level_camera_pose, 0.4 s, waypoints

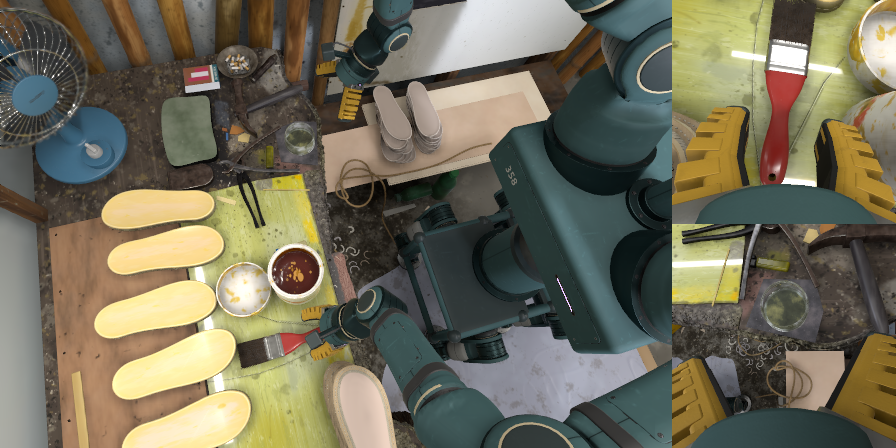R 40 736 539, -52 82 -23, -40 0 92, 87. L 12 818 30, -57 81 -16, -27 0 96, 52. Camera 885, 7 95 31, 100 -7 0
R510684385448582477460500592087 L503704257443581484473500596052

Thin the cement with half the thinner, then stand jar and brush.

L499717256444581484473500596050
